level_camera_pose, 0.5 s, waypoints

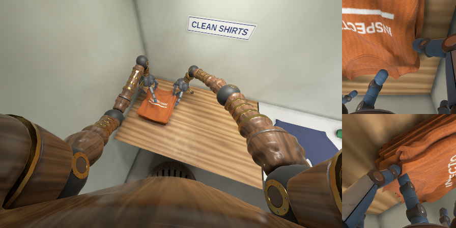R 38 849 700, -49 87 -11, -87 -49 -3, 0, tips 0 -10 182, 123 0 173, 0 9 183, -123 0 173. L -191 774 682, 0 100 1, -89 0 -46, 70, tips 0 45 179, 146 0 158, 0 -44 178, -146 0 157. Base. Head 5 60. Camera 1734, 0 87 49, 100 0 0
R510712425451587489413451497000t500500500i500500500m500500500r500500500 L452693420500600501411500454070t500500500i500500500m500500500r500500500 B500500500 E500500

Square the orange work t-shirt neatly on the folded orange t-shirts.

R512710424t500532479i492500504m500456468r507500504
